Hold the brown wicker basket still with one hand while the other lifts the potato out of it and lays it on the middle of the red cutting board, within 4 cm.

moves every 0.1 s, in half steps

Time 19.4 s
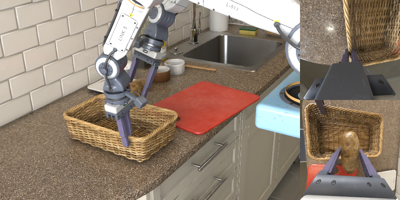C524 R486627550464592485425481564058e560523534 L480646503510599513557484581008e512526468

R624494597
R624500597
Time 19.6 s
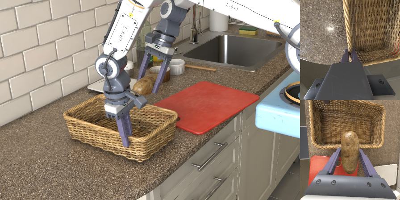C524 R495627557464592485425481564058e565519539 L480646503510599513557484581008e512526468

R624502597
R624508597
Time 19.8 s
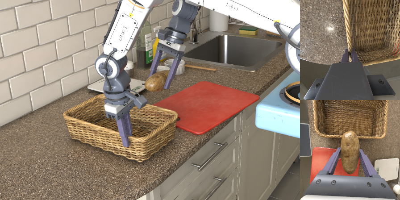C524 R504627565464592485425481564058e569517543 L480646503510599513557484581008e512526468

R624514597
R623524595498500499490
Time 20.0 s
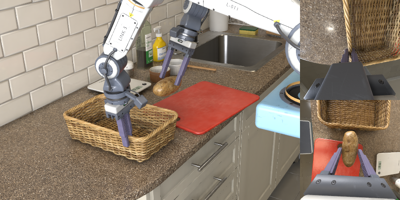C524 R513627572463592485425481564047e574515548 L480646503510599513557484581008e512526468

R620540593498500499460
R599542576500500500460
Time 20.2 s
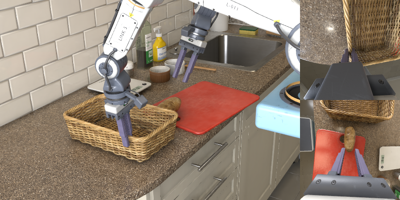C524 R523630580464592485425481564017e579516554 L480646503510599513557484581008e512526468

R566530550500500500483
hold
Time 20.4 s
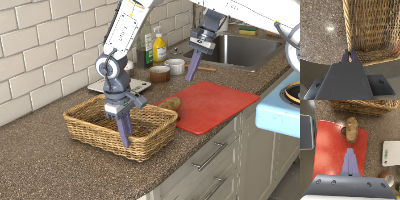C524 R529633585463592485425481564000e582518558 L480646503510599513557484581008e512526468

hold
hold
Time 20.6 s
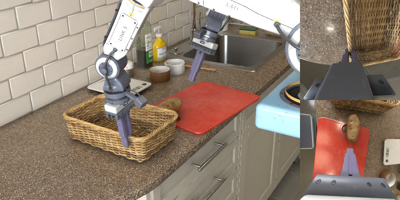C524 R531634586463592484425481564000e583519558 L480646503510599513557484581008e512526468

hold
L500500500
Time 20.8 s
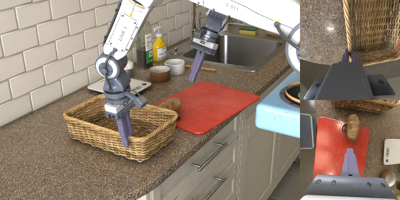C524 R531634586464592484425481564000e583519559 L480646503510599513557484581008e512526468

R498500499500500500540
R485494489500500496540
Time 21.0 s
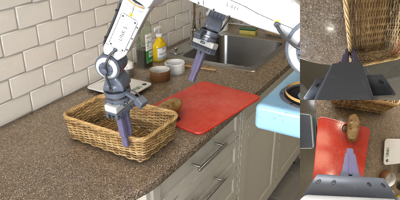C524 R531634586464592485425481564000e583519559 L480646503510599513557484581008e512526468

R468488475499500490540
R441484454499498481540
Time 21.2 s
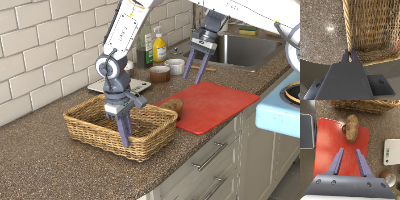C524 R529633585465592484425482564040e582519557 L480646503510599513557484581008e512526468

R419482437500498472540
R411492430501498470500
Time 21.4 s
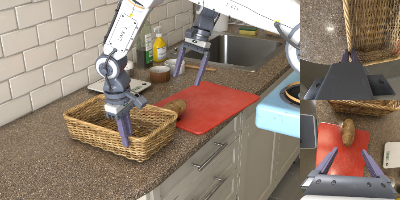C524 R524632581471594484424487563080e577519554 L480646503510599513557484581008e512526468

R413504431501500470500
R432520446502500476500
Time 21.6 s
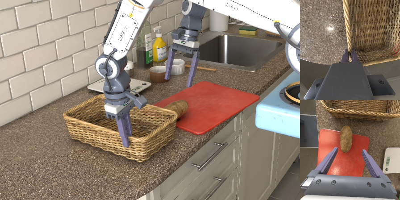C524 R517631575478596484422493563080e572521550 L480646503510599513557484581008e512526468

R452530463501500482500
R474528478
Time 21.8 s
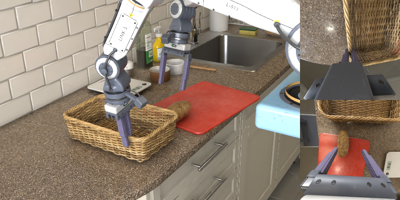C524 R512633572484598484422497563080e568525547 L480646503510599513557484581008e512526468

hold
hold
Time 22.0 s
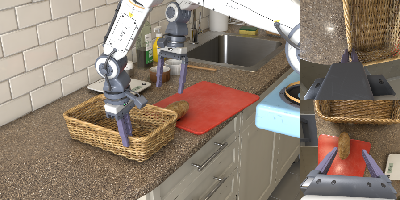C524 R511635571486598485422499563080e566527546 L480646503510599513557484581008e512526468

hold
hold
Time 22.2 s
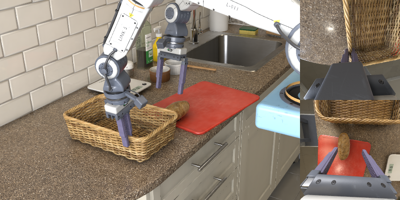C524 R511636570486598484422499563080e566527546 L480646503510599513557484581008e512526468

hold
hold
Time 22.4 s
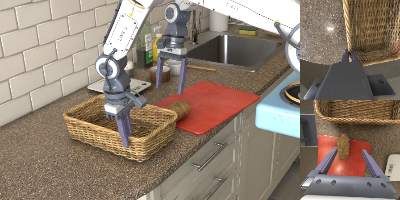C524 R511636570486598484422499563080e566527546 L480646503510599513557484581008e512526468

hold
R500500500
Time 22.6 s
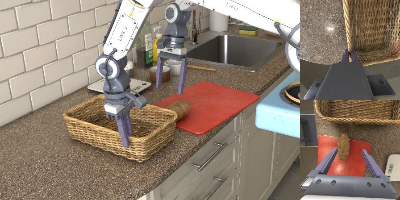C524 R511636570486598484422499563080e566527546 L480646503510599513557484581008e512526468

hold
hold
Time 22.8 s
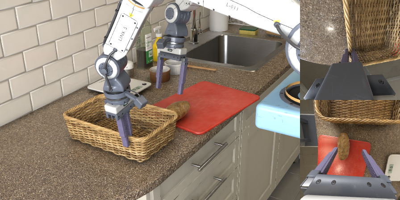C524 R511636570486598484422499563080e566527546 L480646503510599513557484581008e512526468

R516504488
R531512479501500498500
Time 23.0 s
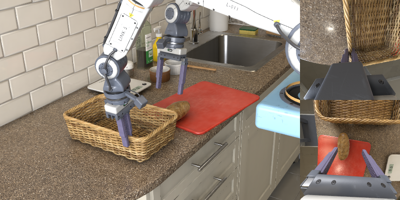C524 R511636570486598484422499563080e566527546 L480646503510599513557484581008e512526468

R538534474
R535558476
